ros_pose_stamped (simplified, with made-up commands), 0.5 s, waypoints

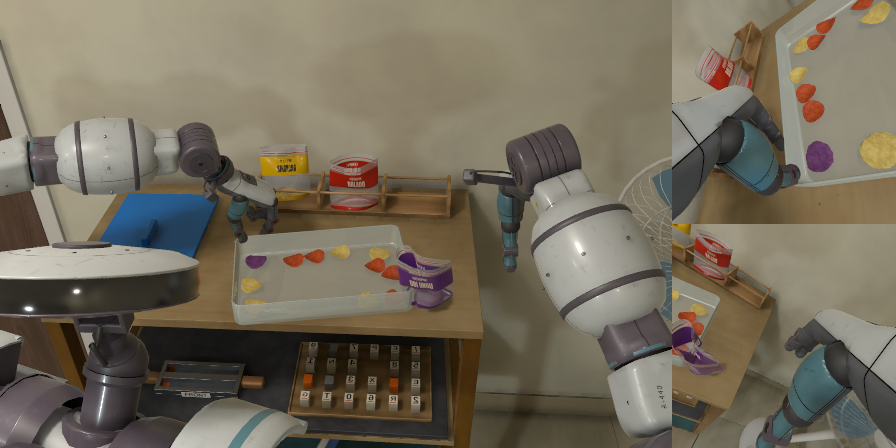R 741 -373 227, 0 0 -100, 98 20 0, 119, tips 21 -14 152, 30 130 154, 6 130 155. L 800 181 63, 2 18 -98, -70 70 12, 12, tips 26 -36 153, 23 -84 155, 9 -54 90. Camera -256 -485 947, 75 33 -58, 38 -93 -4
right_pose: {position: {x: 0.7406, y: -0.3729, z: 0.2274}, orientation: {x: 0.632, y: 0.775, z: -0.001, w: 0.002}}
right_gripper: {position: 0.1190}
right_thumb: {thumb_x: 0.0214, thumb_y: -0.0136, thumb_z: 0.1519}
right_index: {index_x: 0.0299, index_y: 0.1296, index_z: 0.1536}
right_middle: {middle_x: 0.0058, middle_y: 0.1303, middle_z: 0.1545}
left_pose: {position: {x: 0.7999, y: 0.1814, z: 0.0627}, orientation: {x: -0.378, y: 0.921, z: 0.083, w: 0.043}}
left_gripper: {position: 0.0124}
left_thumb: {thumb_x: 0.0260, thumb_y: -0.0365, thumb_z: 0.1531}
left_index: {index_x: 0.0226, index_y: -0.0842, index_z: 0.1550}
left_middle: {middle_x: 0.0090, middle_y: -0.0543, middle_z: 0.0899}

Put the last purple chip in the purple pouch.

right_pose: {position: {x: 0.7407, y: -0.3726, z: 0.2274}, orientation: {x: 0.632, y: 0.775, z: -0.001, w: 0.002}}
right_thumb: {thumb_x: 0.0212, thumb_y: -0.0135, thumb_z: 0.1519}
right_index: {index_x: 0.0300, index_y: 0.1295, index_z: 0.1536}
right_middle: {middle_x: 0.0057, middle_y: 0.1302, middle_z: 0.1545}
left_pose: {position: {x: 0.7976, y: 0.1772, z: 0.0631}, orientation: {x: -0.206, y: 0.977, z: 0.048, w: 0.005}}
left_gripper: {position: 0.0000}
left_thumb: {thumb_x: 0.0222, thumb_y: -0.0407, thumb_z: 0.1524}
left_index: {index_x: 0.0237, index_y: -0.0775, index_z: 0.1538}
left_middle: {middle_x: 0.0091, middle_y: -0.0542, middle_z: 0.0825}
